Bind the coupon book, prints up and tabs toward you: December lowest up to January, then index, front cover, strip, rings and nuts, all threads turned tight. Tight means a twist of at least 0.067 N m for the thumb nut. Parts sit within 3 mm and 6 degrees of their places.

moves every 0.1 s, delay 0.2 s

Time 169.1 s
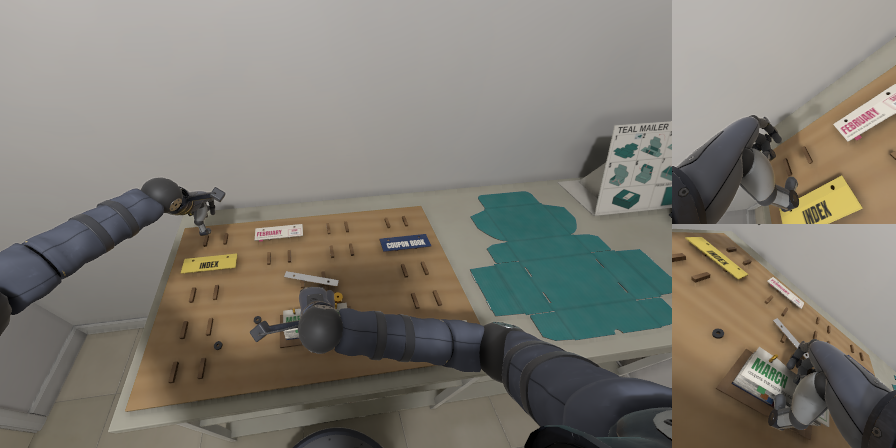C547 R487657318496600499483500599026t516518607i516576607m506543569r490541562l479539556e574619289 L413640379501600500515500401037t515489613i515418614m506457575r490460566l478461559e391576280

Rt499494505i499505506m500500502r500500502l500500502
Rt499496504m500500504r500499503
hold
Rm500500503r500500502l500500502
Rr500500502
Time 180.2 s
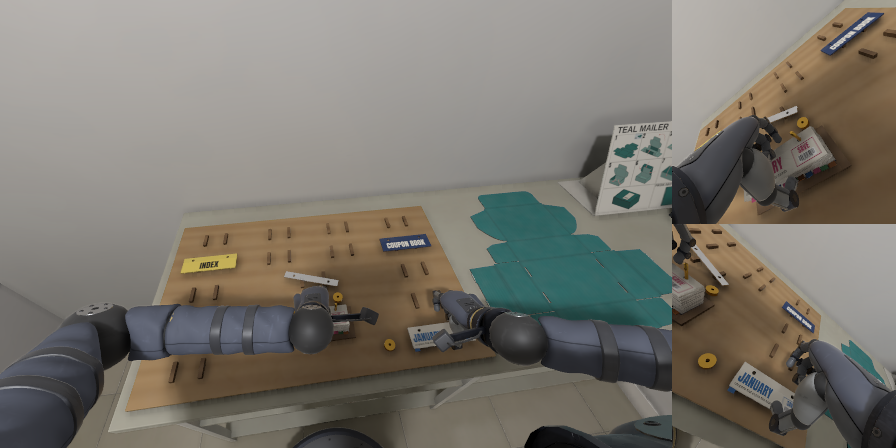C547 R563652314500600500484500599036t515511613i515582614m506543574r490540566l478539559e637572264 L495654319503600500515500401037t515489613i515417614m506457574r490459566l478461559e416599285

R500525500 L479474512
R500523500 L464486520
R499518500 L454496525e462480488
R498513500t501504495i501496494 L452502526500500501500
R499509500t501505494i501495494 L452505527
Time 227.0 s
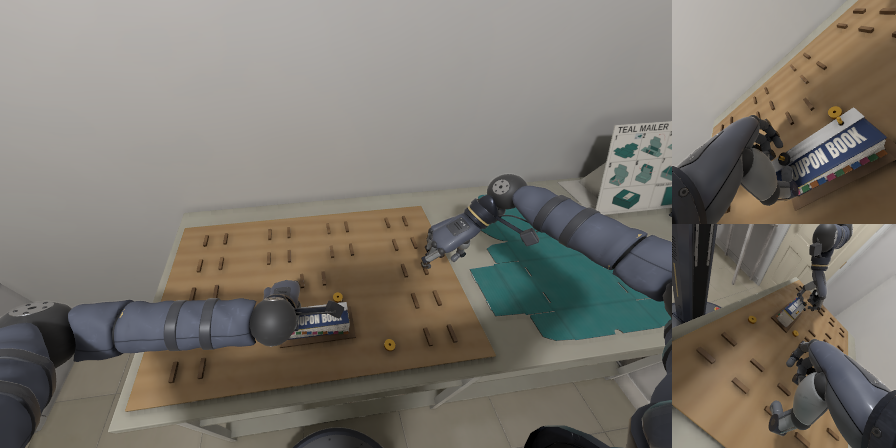C547 R567640348500600500405500468037t515511613i515583614m506543574r490540566l479539559e622577290 L478653321500600500515500401018t517476607i517431608m506457574r490459564l478461559e403592281

L500499500r500501501
L500493500r500501501e499494504
L499484500r500501501
L493476501
L485473501
L469484502
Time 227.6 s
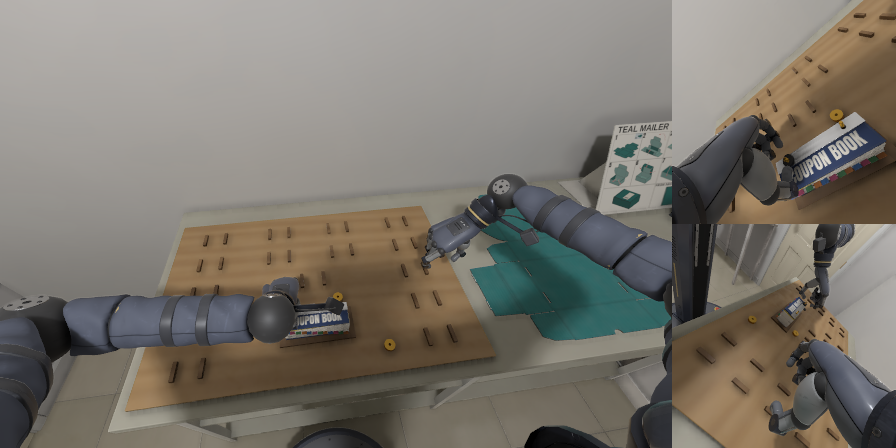C547 R567640348500600500405500468037t515511613i515583614m506543574r490540566l479539559e622577290 L477647321500600500515500401018t517476607i517431608m506457574r490460566l479461559e401589282

L456497502e464482476
L454505502e465483473
L461506502
L471505502
L481503502
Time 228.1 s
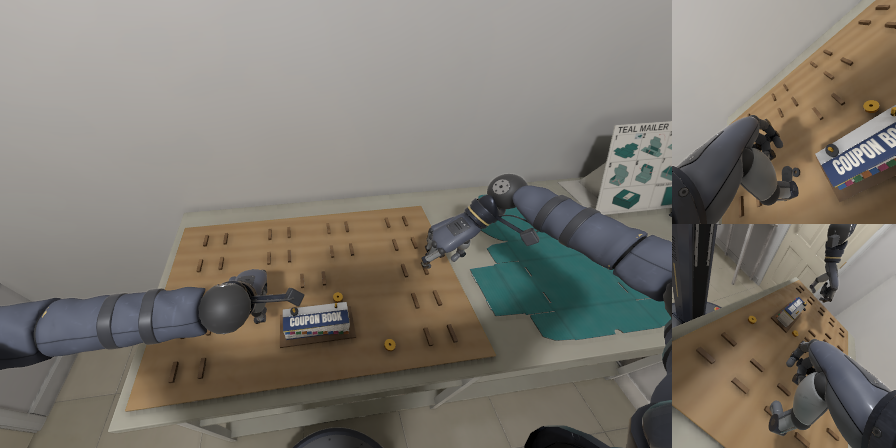C547 R567639348500600500405500468037t515511613i515583614m506543574r490540566l479539559e623577290 L458644321500600500515500401018t517476607i517431608m506457574r490460566l479461559e386581271

L491502501
hold
hold
hold
L500508499
L500517500
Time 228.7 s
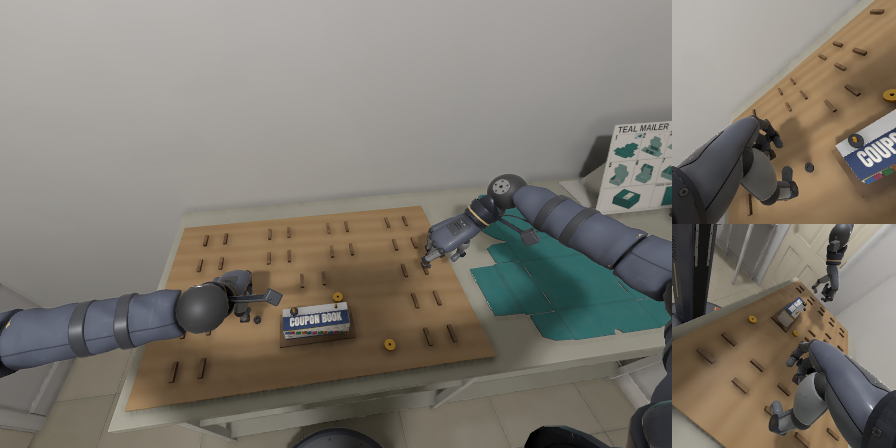C547 R567640348500600500405500468037t515511613i515583614m506543574r490540566l479539559e622577290 L452645322500600500515500401018t517476607i517431608m506457574r490460566l479461559e383579267

L500529500
L500537500e507514500
L500540500
L500537500
L500530500
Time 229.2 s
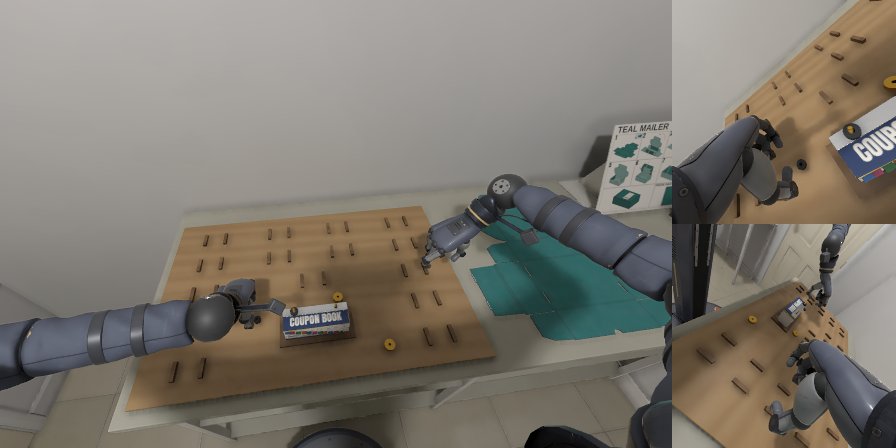C547 R567640348500600500405500468037t515511613i515583614m506543574r490540566l479539559e622577290 L452659322500600500515500401018t517476607i517431608m506457574r490460566l479461559e386586267

L500520500
L500509500
L500503499
Lt500499499
Lt500495499i500504500
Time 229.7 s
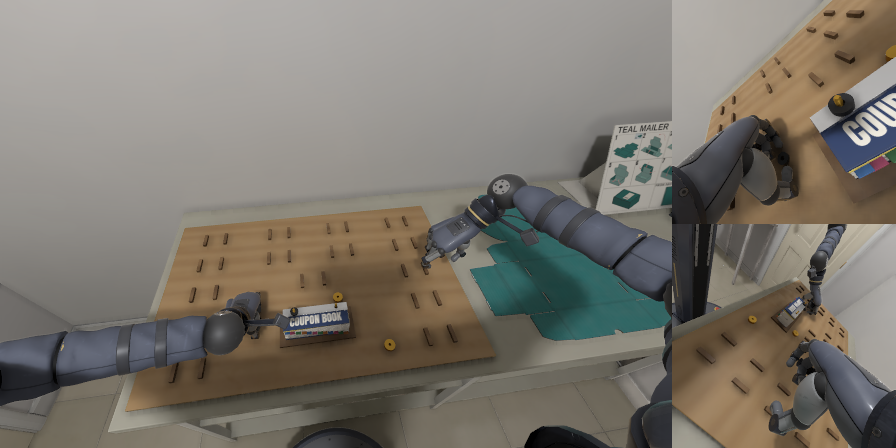C547 R567640348500600500405500468037t515511613i515583614m506543574r490540566l479539559e622577290 L452670322500600500515500401018t517476607i517431608m506457574r490460566l479461559e388590266

hold
Lt501496500i501505500
Li501505500
hold
Lt500498500i500504500
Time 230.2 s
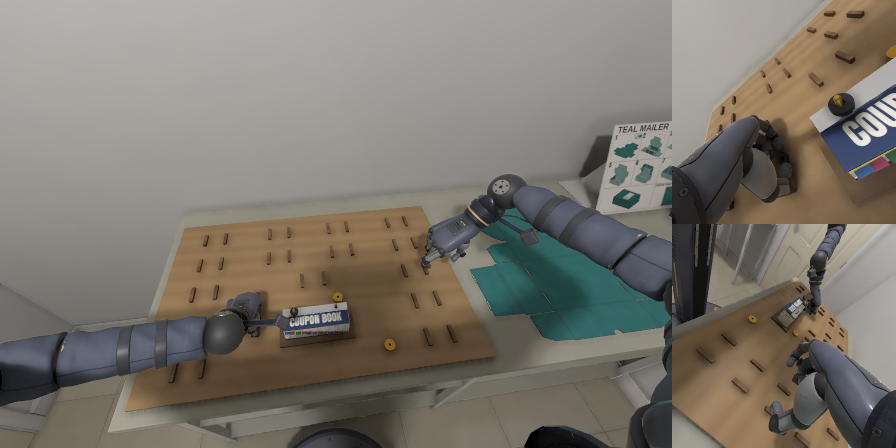C547 R567640348500600500405500468037t515511613i515583614m506543574r490540566l479539559e622577290 L452670322500600500515500401011t517471606i518435607m506457574r490460566l479461559e388591266

Lt500498500i500504500
Lt500497500i500504500
Lt500497500i500504501
Lt500501500i500500501
Lt500499499i500502499m500500499r500500499l500500499
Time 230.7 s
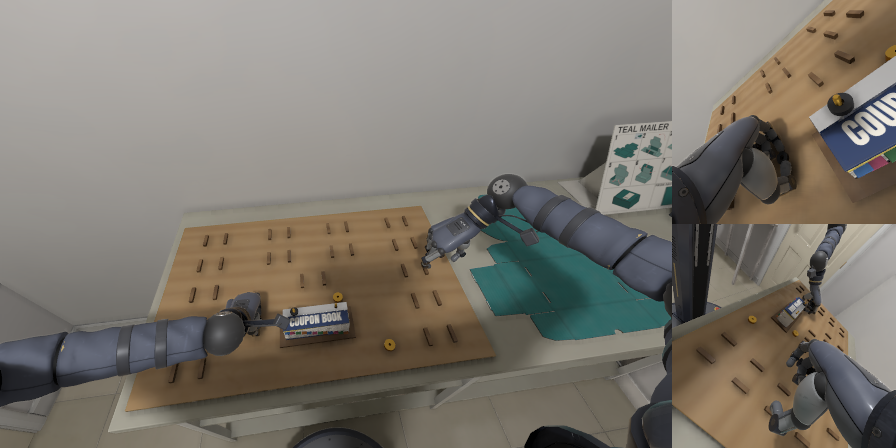C547 R567640348500600500405500468037t515511613i515583614m506543574r490540566l479539559e622577290 L452670322500600500515500401006t518469607i518438608m506457574r490460566l479461559e388591266

Lm500500497r500500497l501500497
Lt500497499i500503499
Lm500500497r500500497
L499501500m500500497r500500497l500499498
Lm500500497
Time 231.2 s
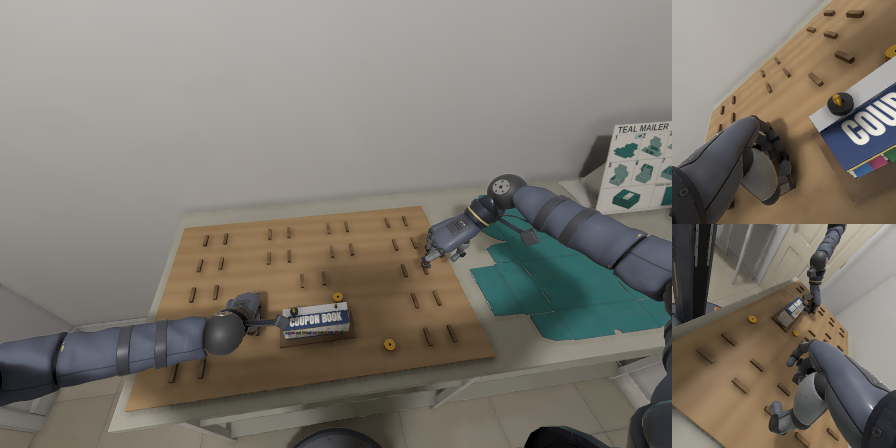C547 R567640348500600500405500468037t515511613i515583614m506543574r490540566l479539559e622577290 L452670322500600500515500401006t518469606i518438607m506457571r490460563l479461557e388591266

Lm500500497r500499498l500499498
hold
hold
L499499500m500499499r500499498l500499499
L500496500
L500489500
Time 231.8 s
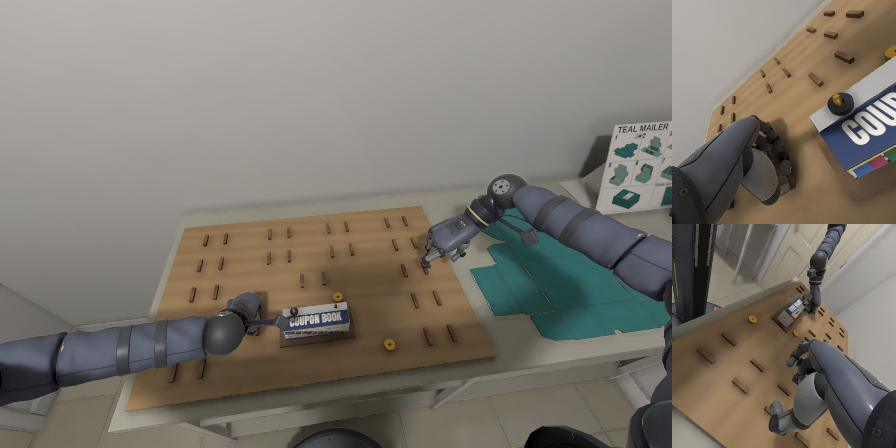C547 R567640348500600500405500468037t515511613i515583614m506543574r490540566l479539559e622577290 L452670322500600500515500401006t517468606i518438608m507456567r490459560l479460554e388590266

L500481500i501504499e495489503
L500471500e493484503
L500462500e492482502
L501453501e491479503
L504451500e494480506
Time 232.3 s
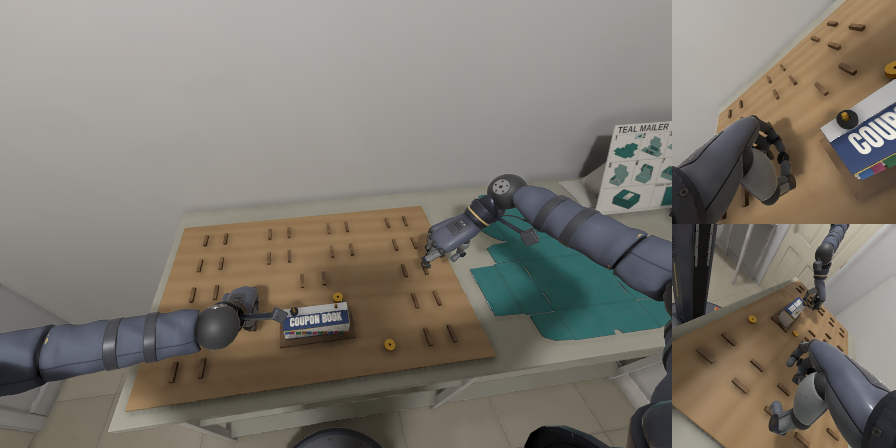C547 R567640348500600500405500468037t515511613i515583614m506543574r490540566l479539559e622577290 L452658322500600500515500401007t518469607i518439608m507456566r490458559l478459553e385585267

L522463501e508492518
L540480501e526506530
L552495502e539516535
L556503502e546519534
L556506501e549520530
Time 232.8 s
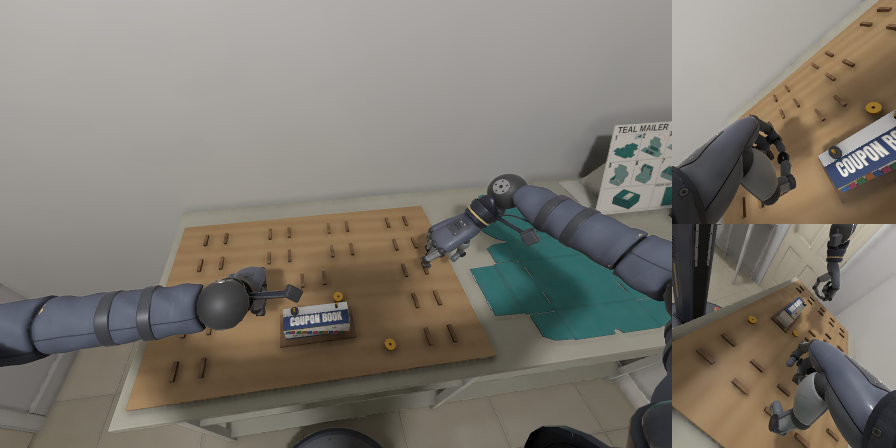C547 R567639348500600500405500468037t515511613i515583614m506543574r490540566l479539559e623577290 L467642323500600500515500401007t518469607i518439608m507456566r490458559l478459553e392583278

L554506500e550518526
L548505500e546514520
L541504500e539511514
L530503501e529507509
L520503501
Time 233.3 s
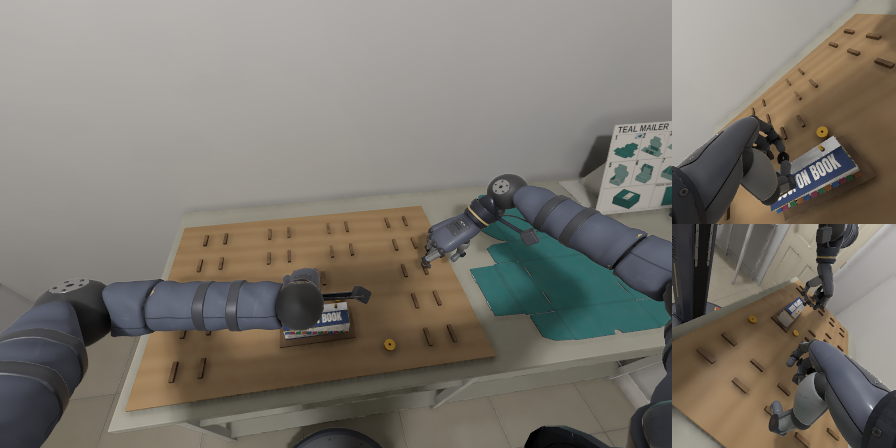C547 R567640348500600500405500468037t515511613i515583614m506543574r490540566l479539559e622577290 L491645323500600500515500401007t518469607i518439608m507456566r490458559l478459553e412590289

L510501500
hold
hold
hold
L507502500
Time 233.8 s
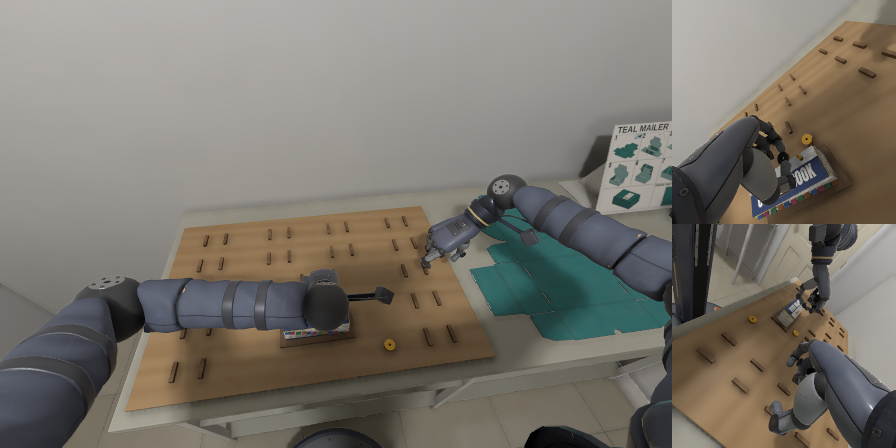C547 R567640348500600500405500468037t515511613i515583614m506543574r490540566l479539559e622577290 L499646324500600500515500401007t518469607i518439608m507456566r490458559l478459553e422593292

L513505499
L512508500
L506509501
L501508501
L499505501
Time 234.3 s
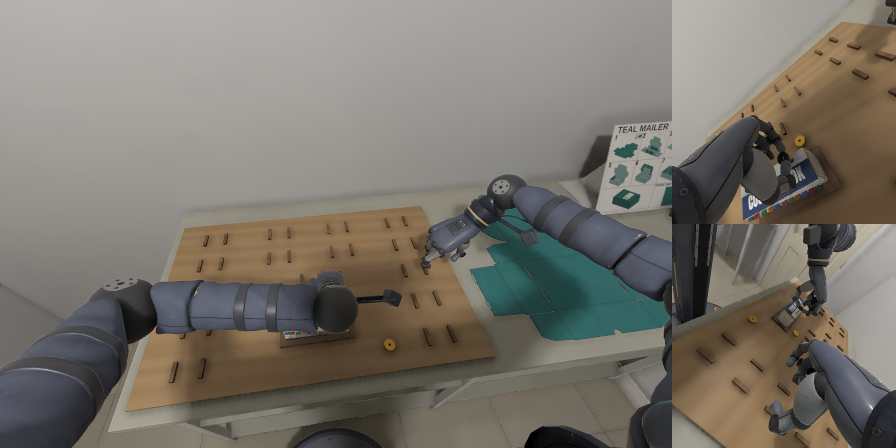C547 R567640348500600500405500468037t515511613i515583614m506543574r490540566l479539559e622577290 L503649324500600500515500401007t518469607i518439608m507456566r490458559l478459553e426595292

L498503500
L499503500
L500504500
L500505500
L500505500
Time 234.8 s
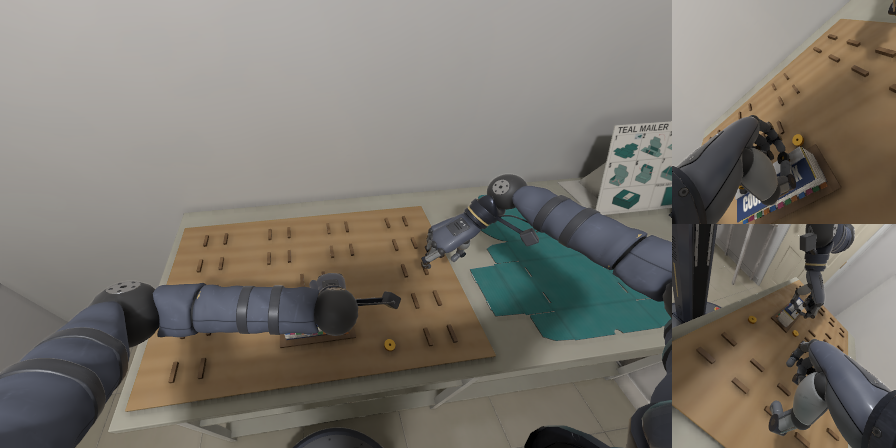C547 R567640348500600500405500468037t515511613i515583614m506543574r490540566l479539559e622577290 L503651324500600500515500401007t518469607i518439608m507456566r490458559l478459553e426596292

L500505500
hold
hold
hold
Lt500499500i500502499
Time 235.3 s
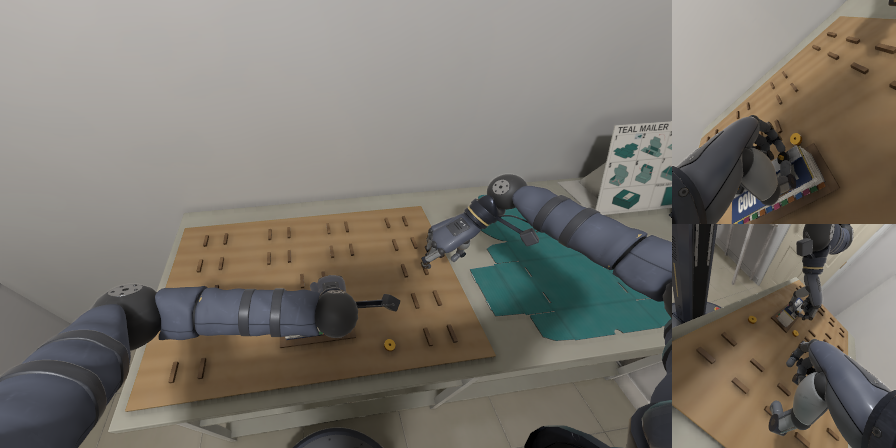C547 R567640348500600500405500468037t515511613i515583614m506543574r490540566l479539559e622577290 L503653324500600500515500401007t518469607i518439608m507456566r490458559l478459553e426597291

Lt501500500i500501500
Lt500502500i500498500
Lt500504501i500497500
Lt499505500i499495500
Lt499506501i499492500m500500503r500500502l500500502
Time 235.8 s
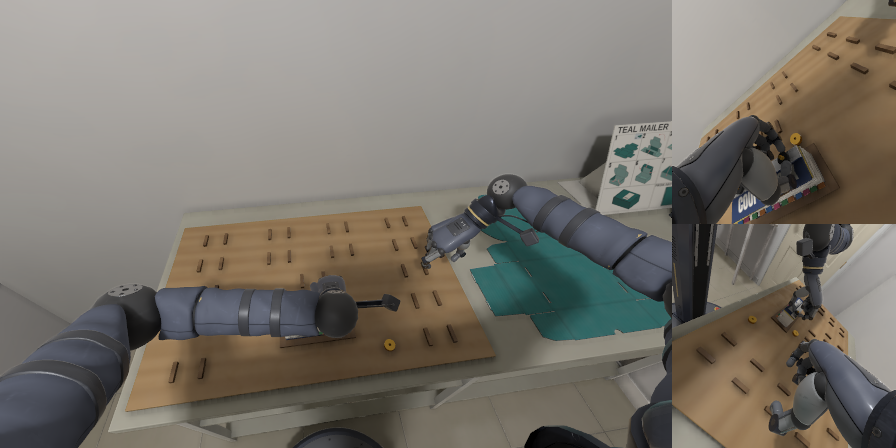C547 R567640348500600500405500468037t515511613i515583614m506543574r490540566l479539559e622577290 L503653324500600500515500401009t518470607i518437609m507456566r490458559l478459553e426597291

Lt499504499i499494499m500501505r500500503l501502503
Lt500502499m500500505r500500504l500502503
Lm500500505l501502503
Lr500500502l500500502
Lr500500502
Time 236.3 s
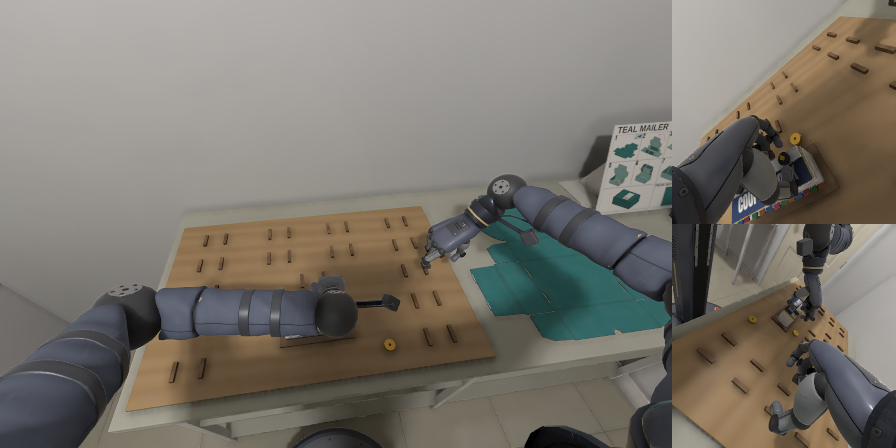C547 R567640348500600500405500468037t515511613i515583614m506543574r490540566l479539559e622577290 L503653324500600500515500401018t517476606i517430608m507456571r490459562l478461556e426597291

Ll500500502
Lr500500502
Lr500501501
Lr500501501
Rt500500501i500501501m500500501
Rt501496506i501506507m499501512
Rt503488510i503515510m498513534
Rt497482509i507519508m499544547
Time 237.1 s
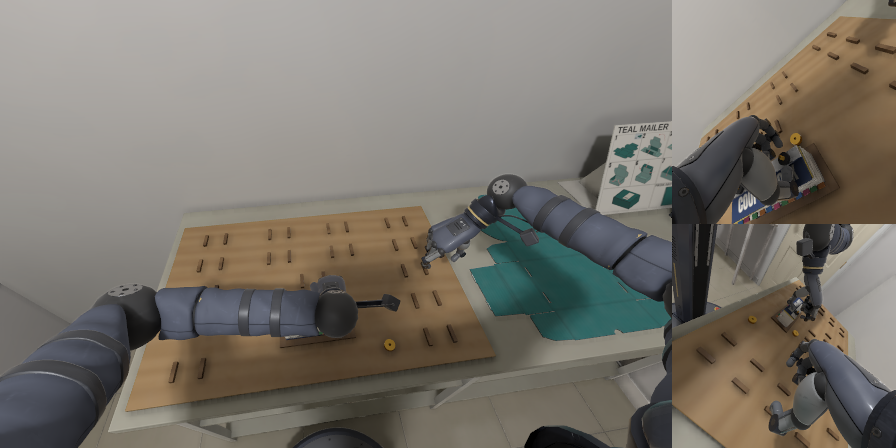C547 R567640348500600500405500468039t516510614i515585616m506543577r490540566l479539559e622577290 L503653324500600500515500401018t517476606i517430608m506456574r490459566l479461560e426597291

Rt497483505i506515504m501558538
Rt500490501i506507501m502549517
Rt501495499i503502500m502526502
hold
hold
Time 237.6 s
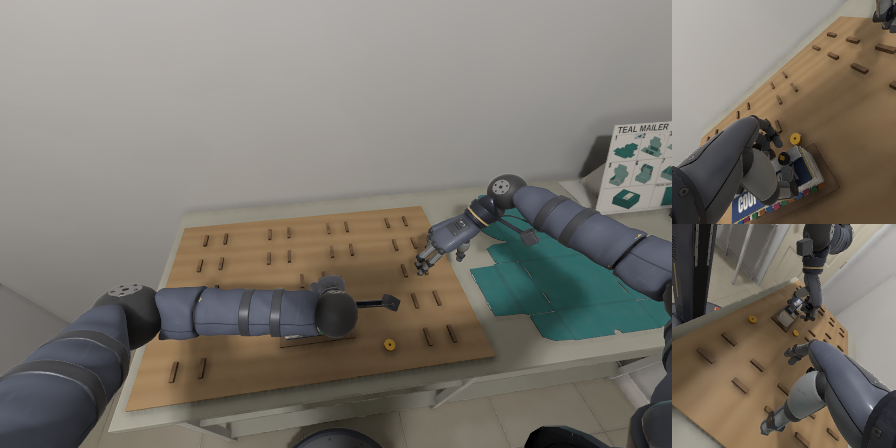C547 R567640348500600500405500468096t515489623i523605624m506603626r490540566l479539559e622577290 L503653324500600500515500401018t517476606i517430608m507456574r490459566l479461560e426597291

Rt500499500
hold
hold
hold
R493500499t500512501i500492501m500491500 L500493500e500495504
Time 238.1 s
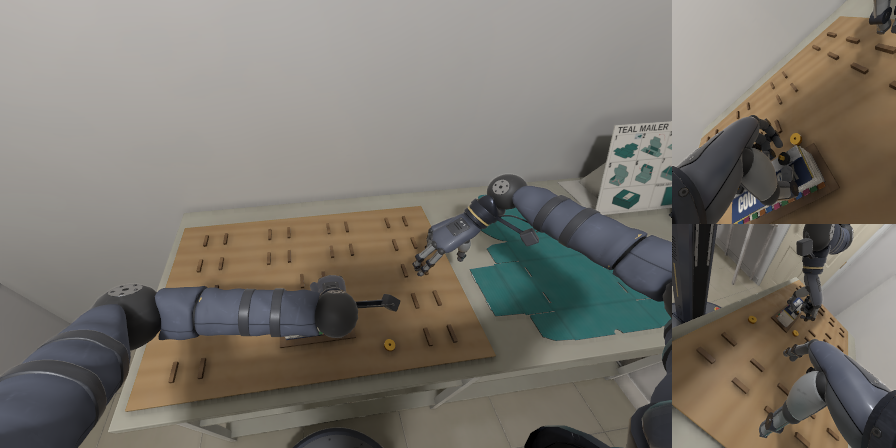C547 R567640348500600500405500468096t515488623i524606624m507606625r490540566l479539559e622577290 L503653324500600500515500401018t517476606i517430608m506456574r490459566l479461560e426597291

R485501498i500488501m500488500 L499484499e498492505
R475501497t500512501i500487501m500488500 L494474498500501500500e492488505
R467501496t500512500i500489500m500488500 L486471495500503500500e483486503
R458501494t500513500i500489500m500488500 L471478490500506500500e466485496
R453502493t500512500i500490500m500488500 L457489484500509500500e450485485
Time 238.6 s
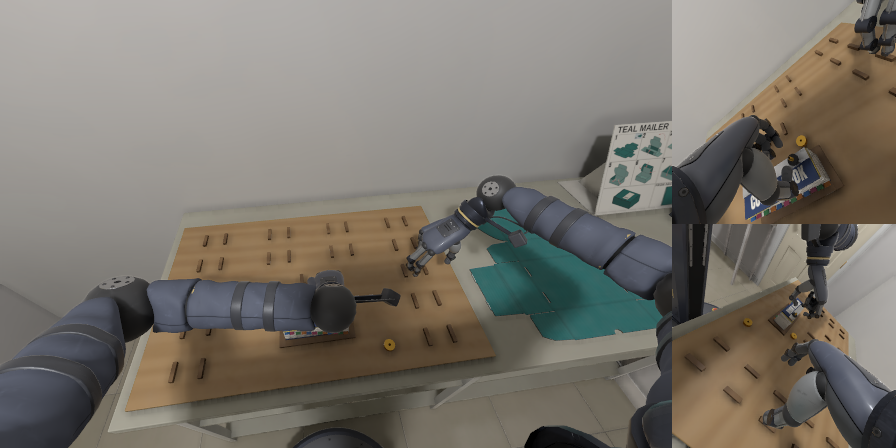C547 R557640347500600500405500468074t515502625i523591626m507592625r490540566l479539559e620579292 L500644323500600500513500401018t517476606i517430608m506456574r490459566l479461560e422592293

R449502492t500511500i500489500m500488500 L450496481500511500500e441484476
R448502492t500501500i501500500m500499500 L448499480500512500500e440483469
R449502493t500502500i500499500m500499500r500500498l500500499e478508518 L449499480499512500500e441480463
R450502493t500502500i500495500m500496500r500499500l500500501 L450499481499512500500e444476457
R451502494i500495500m500495500l500500501 L450499481500511500500e448473451
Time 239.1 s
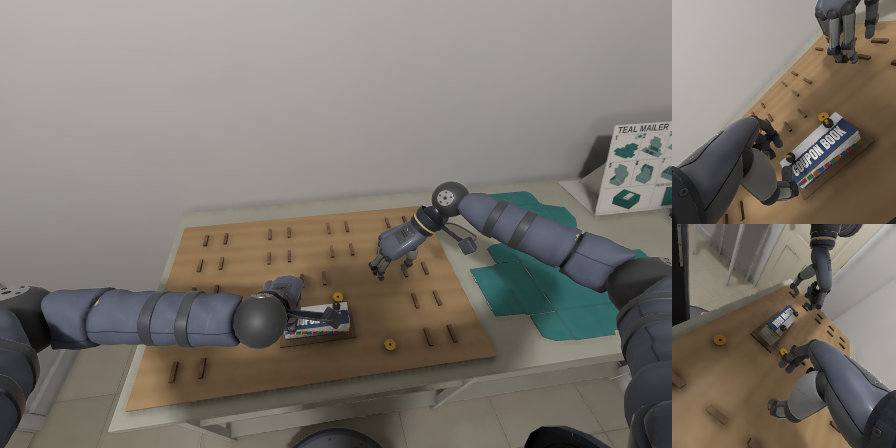C547 R535641343500600500405500468050t515515625i524581626m507579625r490540566l479539559e613583298 L478641314500600500496500400018t517476606i517430608m506456574r490459566l479461560e400585283

R452502493t500504500i500495500m500496500r500500501l500500501 L449500480500511500500
R458502494t500504500r500501500l500500499 L449499480500511500500
R465501495t500502500l500500499 L448499480500511500500
R474501496t500503499i500497499m500498499 L449499480499512500500
R483501497t499500500i500499500m500499500 L450499481499512500500
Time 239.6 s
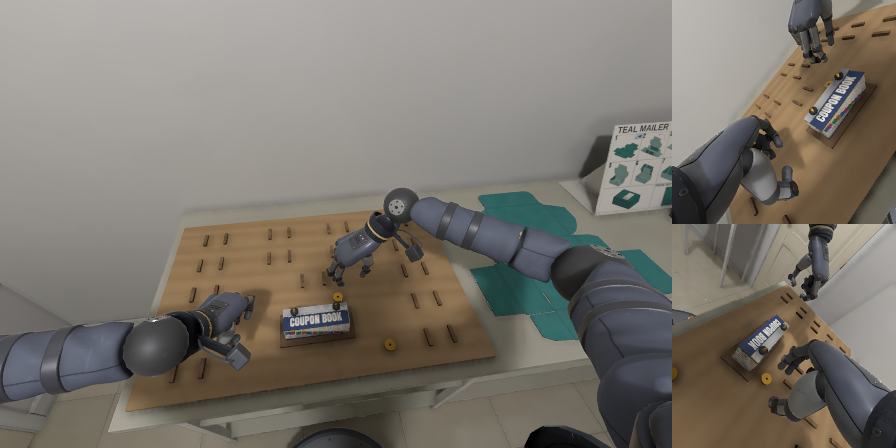C547 R510643339500600500405500468041t515519625i524575626m507575625r490540566l479539560e599587307 L452640303500600500475500403018t517476606i517430608m506456574r490459566l479461560e374571255

R492500499t500499500 L450500482500511500500
Ri500501500 L451500482500511500500
L456499483500510500500
L464499486500508500500
L473499491500506500500
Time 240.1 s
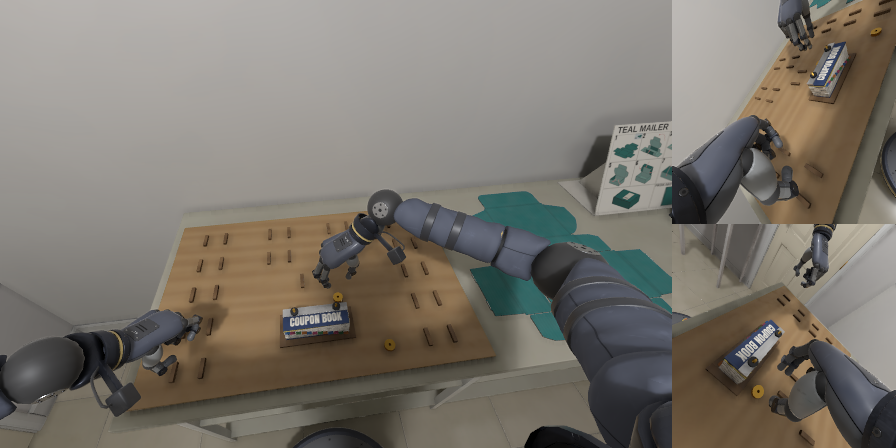C547 R503643338500600500405500468040t515519624i524574625m507574625r490541566l478539559e593589309 L423640292500600500454500411018t517476606i517430608m507456574r490459566l479461560e367554216

L481500494500505500500
L491500497
hold
L500500500
hold
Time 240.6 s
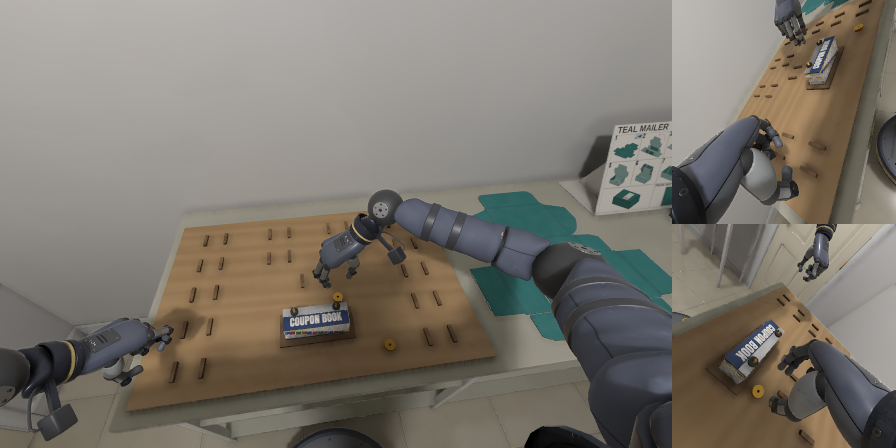C547 R504643338500600500405500468040t515519624i524574625m507574625r490541566l478539559e593589309 L414640289500600500449500414018t517476606i517430608m506456574r490459566l479461560e368551209

hold
R500508500
R500516500
R500526499
R499533500
R499536500
R500534500
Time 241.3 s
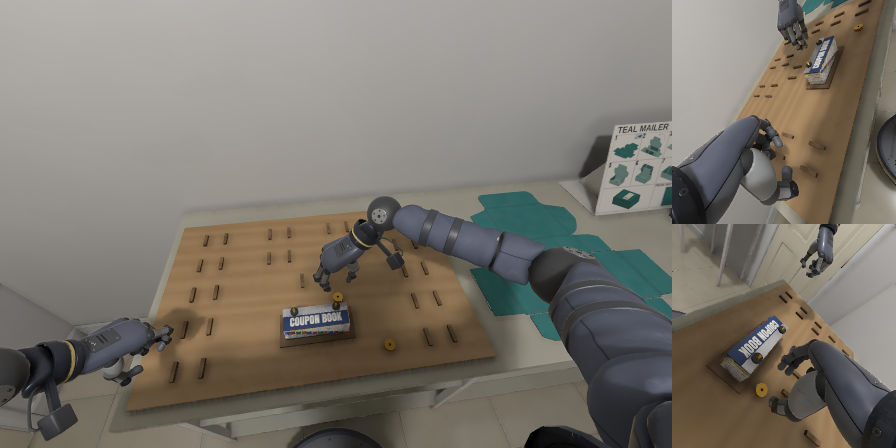C547 R504649338500600500405500468040t515519624i524574625m507574625r490541566l478539559e592591308 L414640289500600500449500414018t517476606i517430608m507456574r490459566l479461560e368551209

R500526499e494508498
R500518500
R500509500
hold
hold
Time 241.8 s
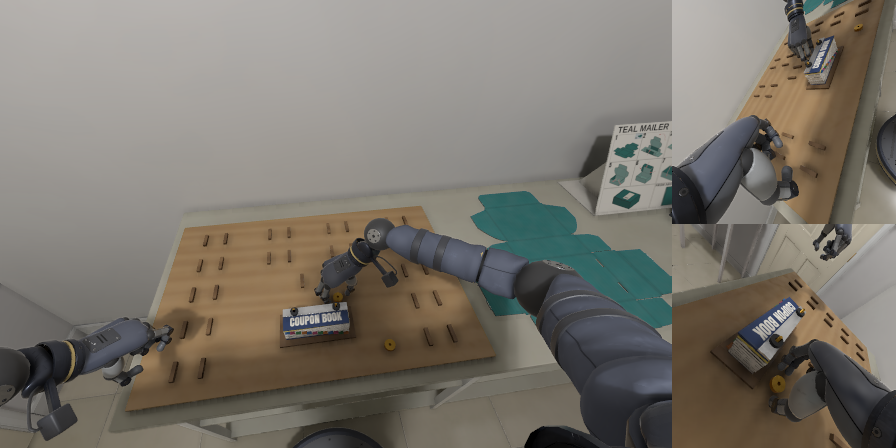C547 R503664338500600500405500468040t515519624i524574625m507574625r490541566l478539559e588597306 L415640289500600500448500414018t517476606i517430608m506456574r490459566l479461560e368551209

Rt500504500i500496500m500496500
Rt500512500i500488500m500488500
Rm500488500
Rt500513500m500495500
Rt500506500i500495500m500496500
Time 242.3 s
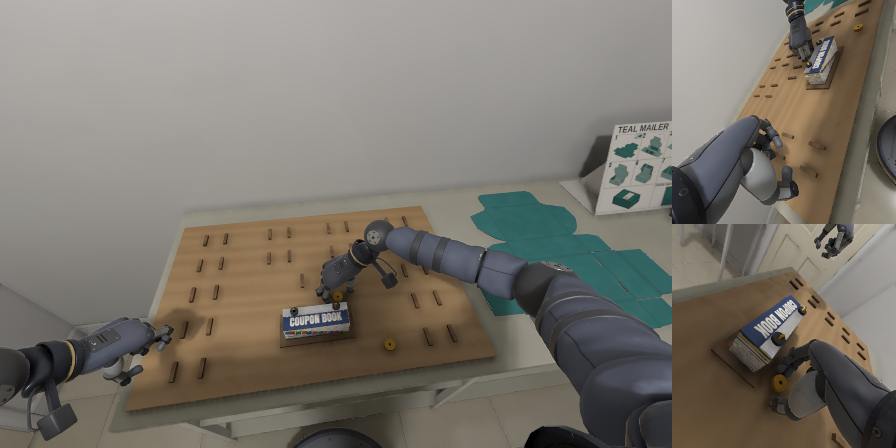C547 R503665338500600500405500468030t515522625i524567625m507567625r490541566l478539559e588597306 L414639289500600500449500414018t517476606i517430608m507456574r490459566l479461560e368551209

Rt500507499 L500500500
Rt500505498i500499499m500498499
Rt501510497i499498499m500498499r500500498l501500499
Rt501510497r500500497l501500497
Rt501510498i499497499m500497499
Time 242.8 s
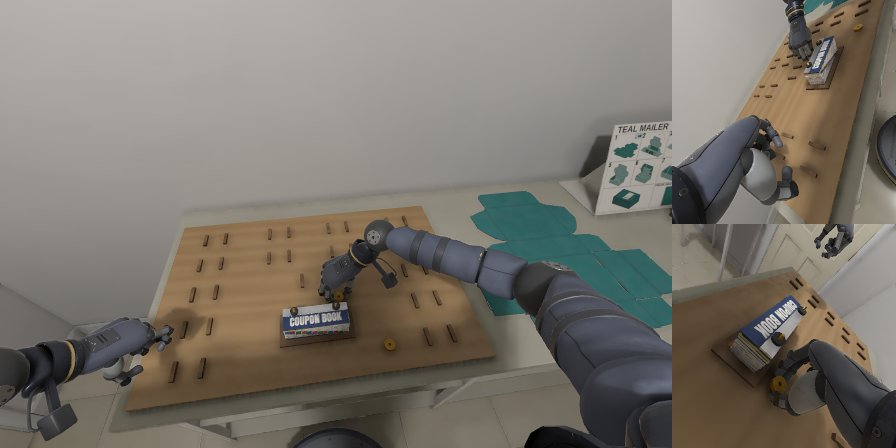C547 R504665338500600500405500468020t515527625i524562625m507562625r490541565l479539559e588597306 L415639289500600500449500414018t517476606i517430608m506456574r490459566l479461560e368551209

Ri499496499r500500497
Rr500500497l500500498
Rl500500498
Ri500496499r500500497l500501498
hold
R500500500
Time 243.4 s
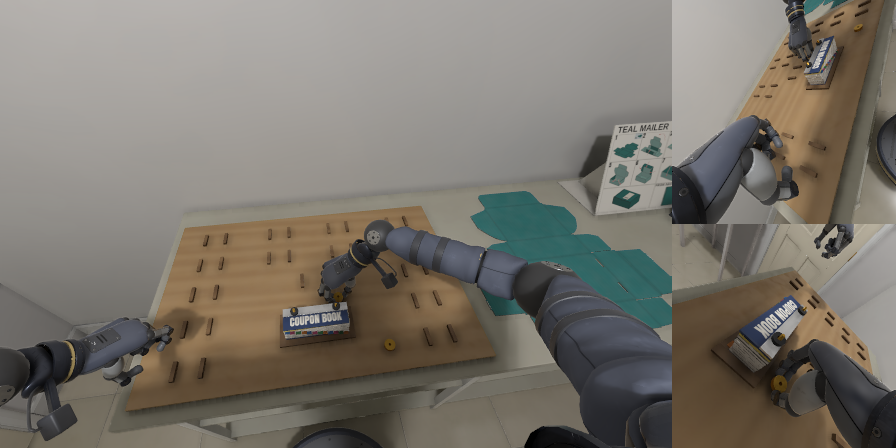C547 R503665338500600500405500468019t515528625i523562625m507562625r490540561l479539555e588597306 L415639289500600500449500414018t517476606i517430608m506456574r490459566l479461560e368551209

R500498500t500508498r500501499l500501498
R500495500
R500489500500500500500
R500484500r499501499
R500476500
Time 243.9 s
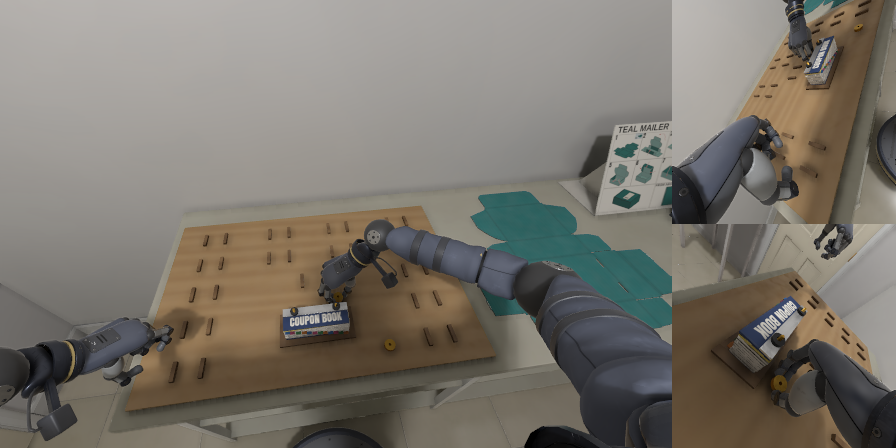C547 R503664338500600500405500468019t515528624i524562625m507562625r490541558l478541552e589596306 L415639289500600500449500414018t517476606i517430608m507456574r490459566l479461560e368551209

R500468501
R500459500
R497456498500499500500
R484465493500495500500e492486512
R469480487499490500500e476492515
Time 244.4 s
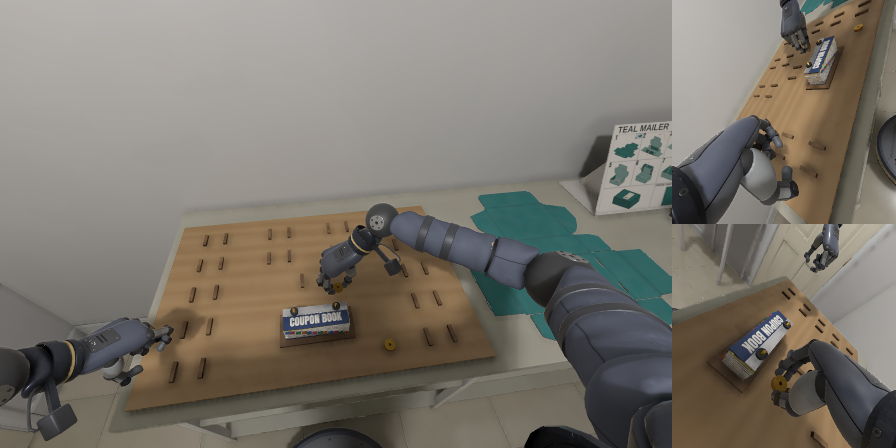C547 R503647338500600500405500468019t515528624i524562625m507562625r490542558l478541552e592590309 L415639289500600500449500414018t517476606i517430608m506456574r490459566l479461560e368551209

R459494483499487500500
R457502483500486500500
R461505484500487500500
R468505486500490500500
R478504489500493500500
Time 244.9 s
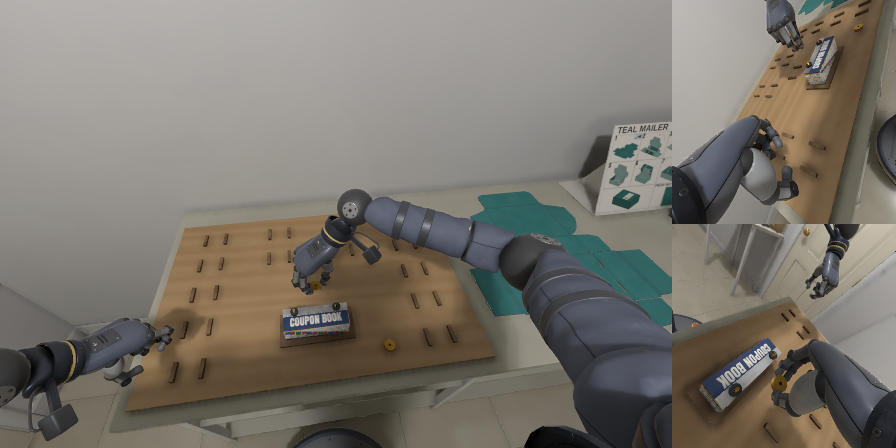C547 R488641331500600500413500451019t515528624i524562625m507562625r490542558l478541552e579589314 L415640289500600500449500414018t517476606i517430608m506456574r490459566l479461560e368551209

R485502493500495500500
R493501497t502507499
hold
hold
hold
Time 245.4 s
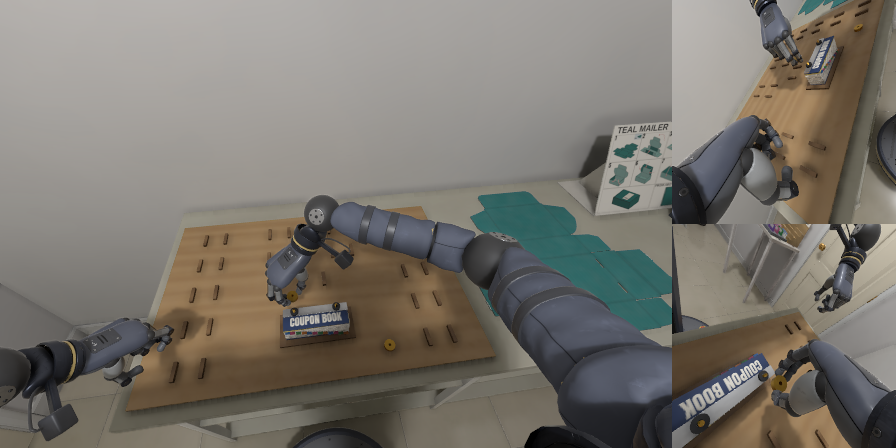C547 R477643326500600500419500441019t515528624i524562625m507562625r490542558l478541552e567591315 L415640289500600500449500414018t517476606i517430608m507456574r490459566l479461560e368551209

R500499500
hold
R500500498
R502500494
R504500489
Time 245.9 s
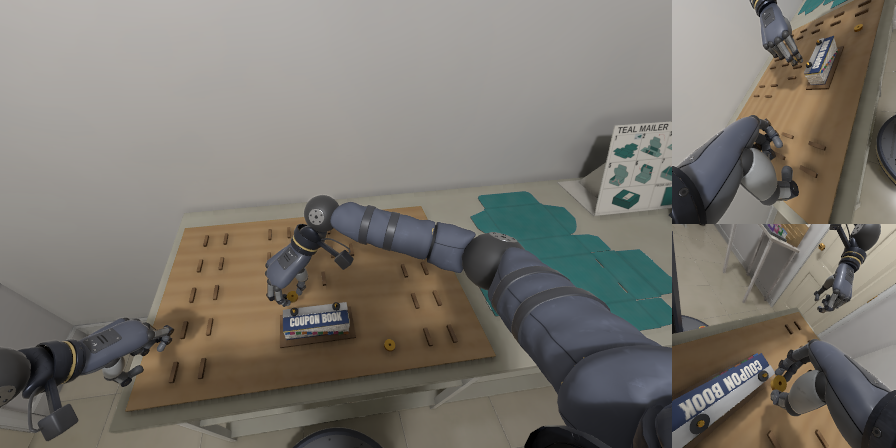C547 R477643326500600500419500441019t516528625i524562625m507562625r490542558l478541552e568591315 L415640289500600500449500414018t517476606i517430608m506456574r490459566l479461560e368551209

R504501486
R502504488
R500506493
R499506498
R499505500500499500500
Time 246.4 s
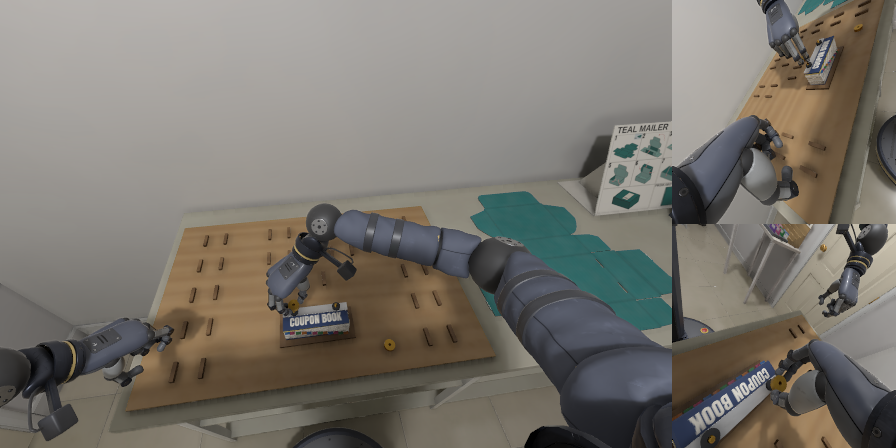C547 R478644321500600500419500441019t516528625i524562625m507562625r490542558l478541552e570592314 L415640289500600500449500414018t517476606i517430608m506456574r490459566l479461560e367551209

R499503500t500508498m499496498
hold
R500501499
R500502499
R500502500
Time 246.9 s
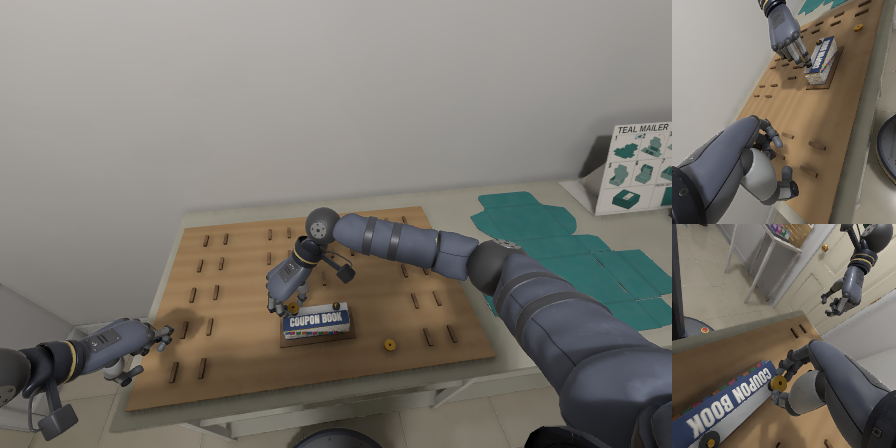C547 R478646320500600500420500440018t515528625i524562625m506561625r490542558l478541552e570593314 L415640289500600500449500414018t517476606i517430608m506456574r490459566l479461560e368551209

hold
hold
hold
R500501500t500513497i498493498m500495498
Rt501521493i498489496m500491496
R500501500t502523493i498488496m500490496r500501499
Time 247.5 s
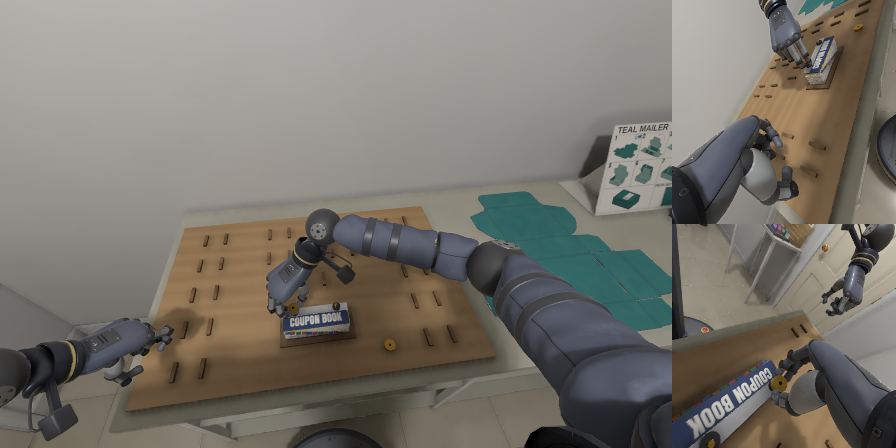C547 R478646320500600500420500440018t515528625i524562625m506561625r490542558l478541552e570594314 L415640289500600500449500414018t517476606i517430608m506456574r490459566l479461560e368551209

Ri498487496m500489496l500501499
Rt502522493
R501500500501504500500r500501499
R501501500501520500500e516500497
R501501500500538500500
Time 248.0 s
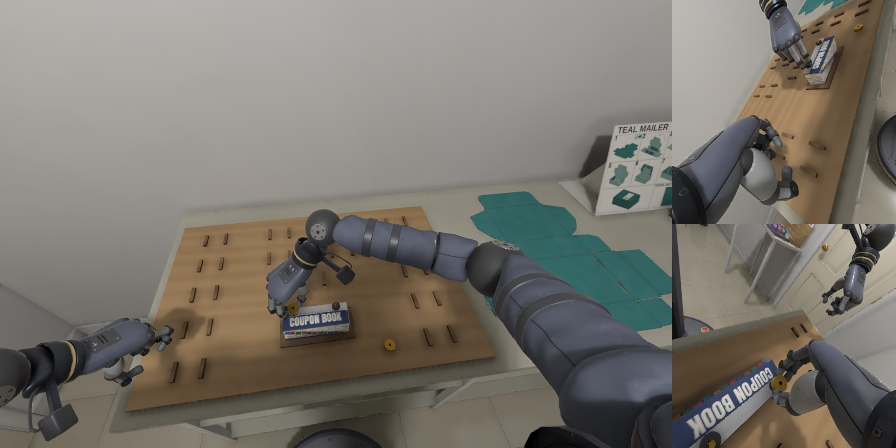C547 R477647320500600500419500441016t515529625i524561625m506561625r490543557l478542551e570594313 L415640289500600500449500414018t517476606i517430608m506456574r490459566l479461560e368551209

R501500500500546500500
R501501499500547500500
R501501499500547500500
R500501499500548500500
R500501500500549500500t504523492i498488495
